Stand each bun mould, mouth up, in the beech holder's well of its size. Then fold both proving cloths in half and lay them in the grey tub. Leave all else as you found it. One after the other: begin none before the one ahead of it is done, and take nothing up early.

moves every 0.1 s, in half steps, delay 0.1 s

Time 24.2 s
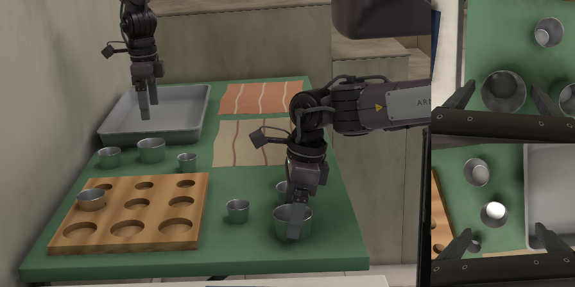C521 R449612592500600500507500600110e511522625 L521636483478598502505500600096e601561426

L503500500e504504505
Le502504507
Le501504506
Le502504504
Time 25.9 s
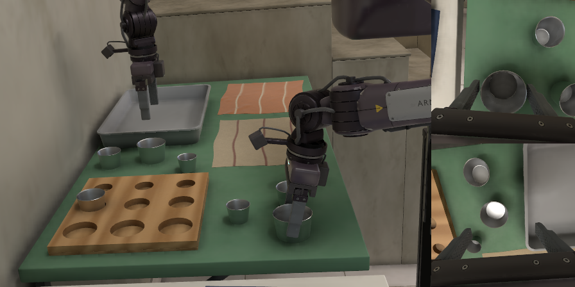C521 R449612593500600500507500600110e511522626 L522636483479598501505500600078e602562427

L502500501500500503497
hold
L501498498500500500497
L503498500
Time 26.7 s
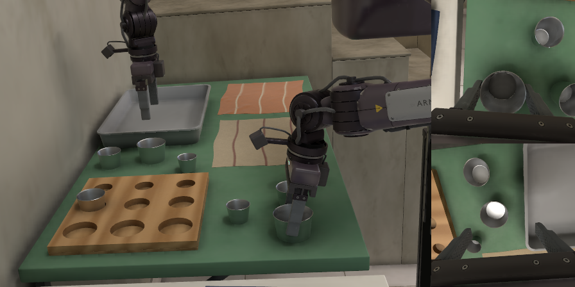C521 R449612593500600500507500600110e511522626 L522636483478598502505499600071e602562426

hold
L503500500500500500497
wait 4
L502502501
hold
hold
L502494501
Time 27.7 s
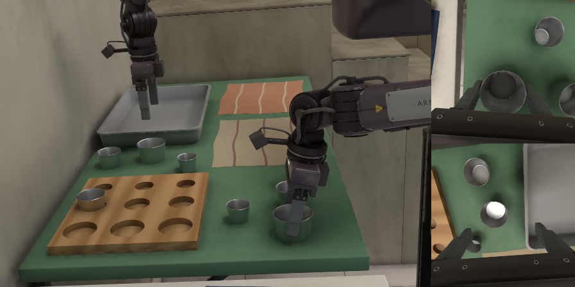C521 R449612593500600500507500600110e511522625 L522636483478598502505499600071e602562426

L502482501
L502468501499500502500
L500456503
L490446503
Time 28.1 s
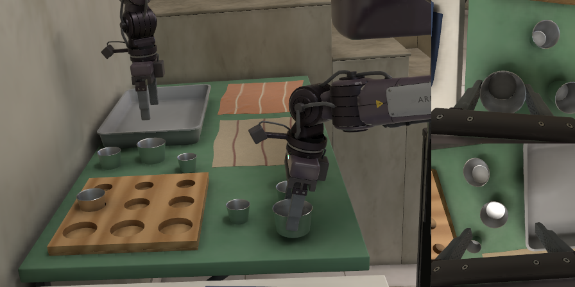C521 R449612593500600500507500600110e511522626 L522631483478598501506500600071e602561425

L476442502
L451460505
L426482509
L412494511
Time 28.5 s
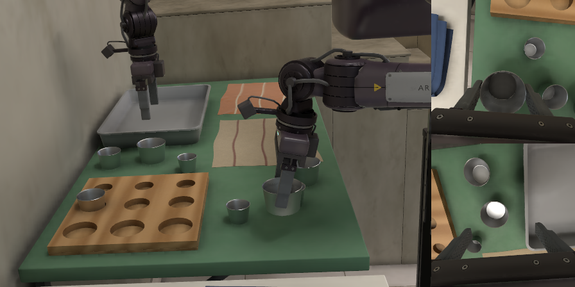C521 R449612593500600500507500600110e511522625 L513622484478598501505500600071e605572445

L408498508
L411498508
L412498506
L414496507
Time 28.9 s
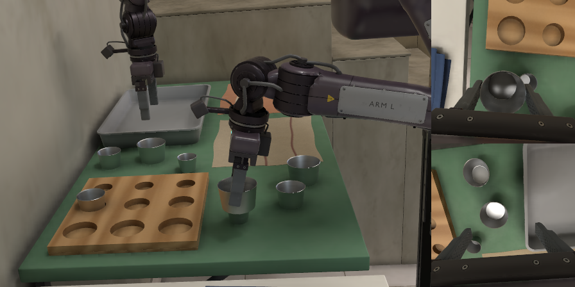C521 R449613593500600500507500600110e511522626 L492621486478598501506500600071e587584460

L414496507
L414498507
L414498507
L411496508
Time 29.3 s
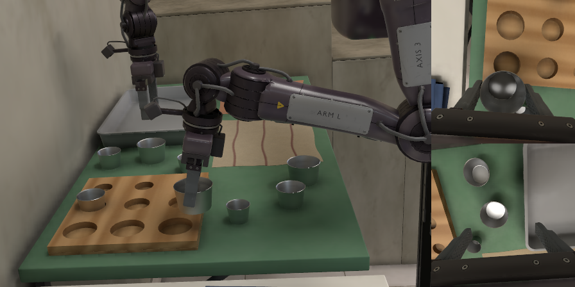C521 R449612593500600500507500600110e511522626 L473621488478598501506500600071e568588466

L412496506
L414496507
L414496507
L414496507499500502500
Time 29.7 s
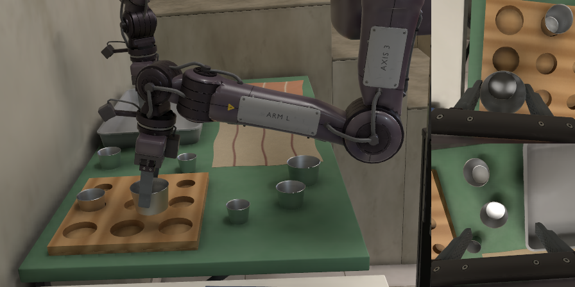C521 R449612593500600500507500600110e511522626 L452621490478598501505500600071e548587470

L414498507
L418498508
L425496506
L434500505
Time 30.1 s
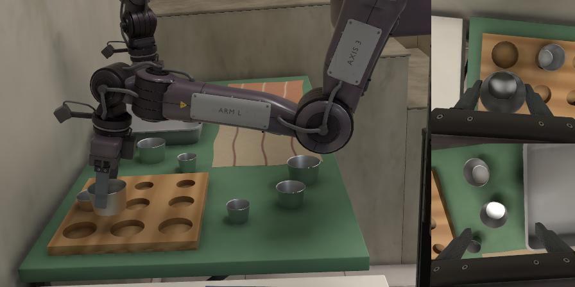C521 R449612593500600500507500600110e511522626 L433621492478598501505501600071e531581473

L444506505
L463520502
L480532500
L491532498
